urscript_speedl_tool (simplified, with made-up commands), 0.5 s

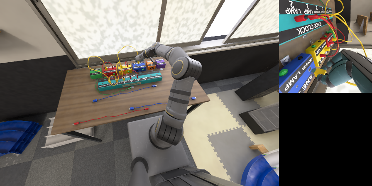R -8 521 640, -10 81 57, -98 2 -20, 4, tips 14 28 104, 13 51 105, 5 38 53. Base. Camera 625, 0 85 53, 100 0 0

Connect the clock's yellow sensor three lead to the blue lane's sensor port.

speedl(in_tool([-0.002, 0.031, 0.031, 0.00, -0.02, 0.00]), a=5)
rq_move(255)
set_thumb([0.000, -0.018, 0.006])
set_index([-0.004, 0.017, 0.008])
set_middle([0.000, 0.000, -0.002])
set_base([0.000, 0.000, 0.000])
